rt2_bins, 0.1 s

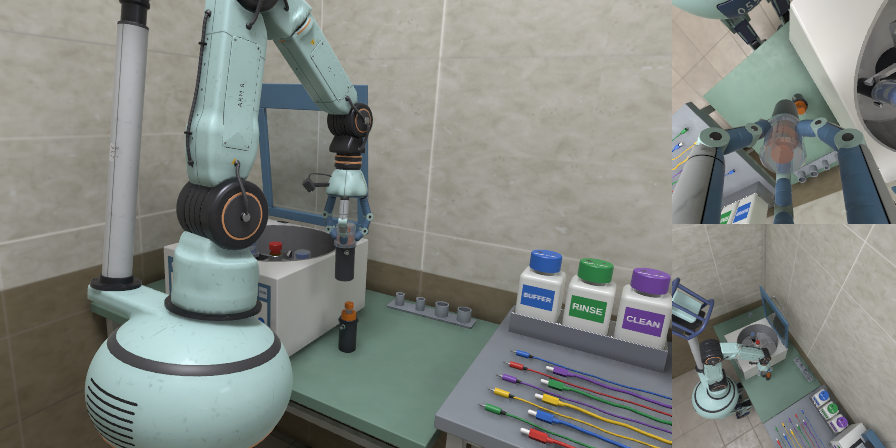R 279 -62 1015, -3 -3 -100, 90 43 -4, 36, tips 0 -25 146, 22 13 146, -24 13 146. Base. Camera -601 -596 1296, 82 52 -24, 54 -84 4

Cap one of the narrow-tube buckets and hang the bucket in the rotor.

0 130 147 137 128 129 153 218 128 128 128 128 128 128 128 128 128 128 128 128
